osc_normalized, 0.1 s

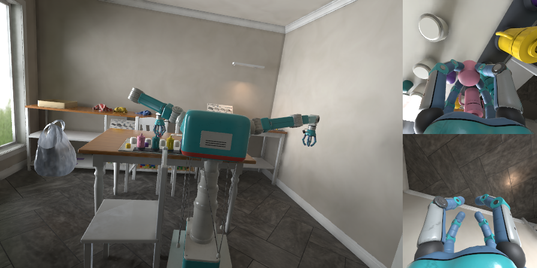R 306 -802 193, -1 1 -100, 95 -32 -1, 31, tips 0 -22 123, 22 0 123, 0 22 123, -22 0 123. L 361 427 130, 0 -5 -100, -18 -98 5, 32, tips 0 21 122, 23 0 122, 0 -24 122, -22 0 122. Base. Camera -1401 133 509, 98 -3 -19, -1 -99 12

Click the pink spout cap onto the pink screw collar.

[0.000, 0.000, 0.000, 0.000, 0.000, 0.000, 0.51, 0.000, 0.000, 0.000, 0.000, 0.000, 0.000, 0.000, 0.000, 0.000, 0.000, 0.000, 0.000, -0.089, 0.109, 0.070, -0.033, 0.024, 0.178, 0.73, 0.000, 0.000, 0.000, 0.000, 0.000, 0.000, 0.000, 0.000, 0.000, 0.000, 0.000, 0.000, 0.000, 0.000, 0.000]
